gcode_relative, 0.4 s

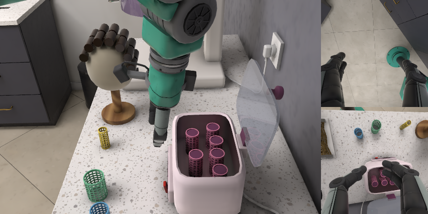R 583 -260 1094, -2 21 -98, 69 71 14, 35, tips 0 -26 146, 12 25 146, -12 25 147. L 449 586 1090, 0 0 -100, 0 -100 0, 126, tips 0 75 145, 12 -74 147, -12 -74 147. Camera 298 -605 1456, 53 62 -58, 74 -67 -5

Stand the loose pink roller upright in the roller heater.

M2
